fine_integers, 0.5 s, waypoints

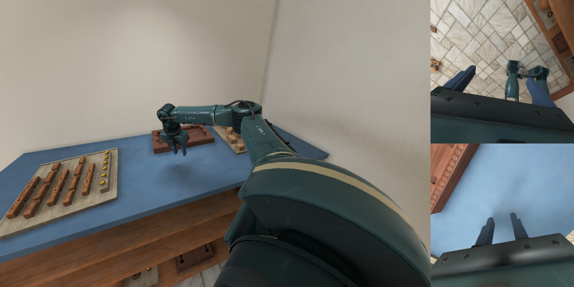R 538 -484 83, 6 -22 -97, -96 -28 0, 36. L 299 280 148, 1 1 -100, 0 -100 -1, 110. Base. Head -57 30. Camera 78 -76 470, 47 -73 -50, -84 -54 0
53833,-48411,8341,23901,-17970,2761,3563,29950,27981,14813,-31359,-8,-161,11000,0,0,0,-9986,5214

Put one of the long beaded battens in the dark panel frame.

53853,-48414,8313,23906,-17968,2775,3563,29975,27991,14823,-31351,-6,-137,11000,2308,-8304,2800,-9957,5203
